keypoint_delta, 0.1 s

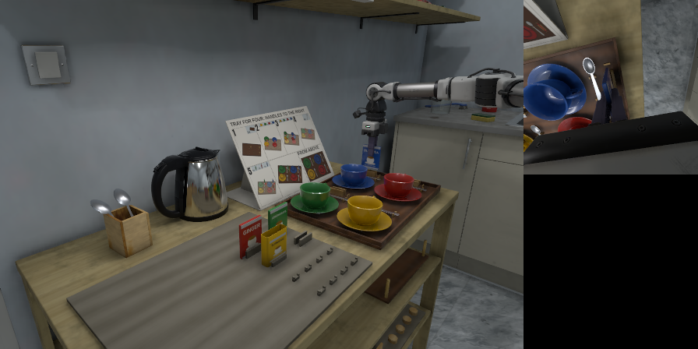R 414 355 1232, 0 100 0, 66 0 75, 5. Base. Camera 461, 0 34 94, 100 1 0

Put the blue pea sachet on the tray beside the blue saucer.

R500503500503500504497500496 B500500500
